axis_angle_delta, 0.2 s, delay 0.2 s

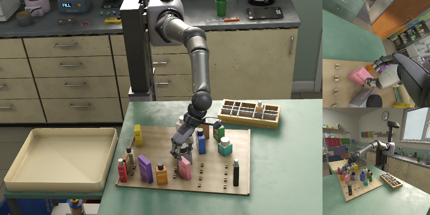R 156 -752 116, -1 0 -100, -76 -65 0, 29, tips 13 19 105, 20 60 105, 5 60 105, -8 34 56. Base. Camera 268 -1876 1102, -13 81 -57, 99 10 -8

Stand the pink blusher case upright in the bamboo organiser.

position: 0.0 -0.1 -3.5; gripper: 2.9; thumb: 0.0 0.0 0.0; index: 0.0 0.0 0.0; ring: 0.0 -0.1 0.0
base: 0.0 0.0 0.0
